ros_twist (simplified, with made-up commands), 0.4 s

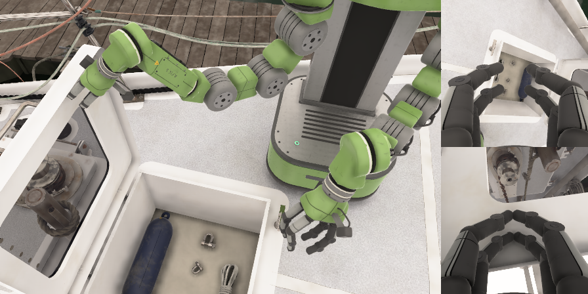R 423 -721 638, 11 -70 -71, 99 2 14, 0, tips 18 -8 146, 18 5 146, -18 5 146, -18 -8 146. L 634 -107 562, 43 -26 -87, 24 -89 39, 31, tips 18 24 146, 18 -23 147, -18 -24 147, -18 24 147. Camera 935 -196 1315, -55 -16 -82, -26 97 -1

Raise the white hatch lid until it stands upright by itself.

right_twist: {linear: {x: 0.005, y: 0.015, z: 0.001}, angular: {x: -0.03, y: -0.05, z: 0.00}}
right_gripper: {position: 0.000}
right_thumb: {thumb_x: 0.000, thumb_y: -0.006, thumb_z: -0.001}
right_index: {index_x: 0.000, index_y: 0.007, index_z: 0.002}
right_middle: {middle_x: 0.000, middle_y: 0.007, middle_z: 0.001}
right_ring: {ring_x: 0.000, ring_y: -0.007, ring_z: 0.002}
left_twist: {linear: {x: 0.000, y: 0.000, z: 0.001}, angular: {x: 0.00, y: 0.00, z: 0.00}}
left_gripper: {position: 0.031}
left_thumb: {thumb_x: 0.000, thumb_y: 0.000, thumb_z: 0.000}
left_index: {index_x: 0.000, index_y: 0.000, index_z: 0.000}
left_middle: {middle_x: 0.000, middle_y: 0.000, middle_z: 0.000}
left_ring: {ring_x: 0.000, ring_y: 0.000, ring_z: 0.000}
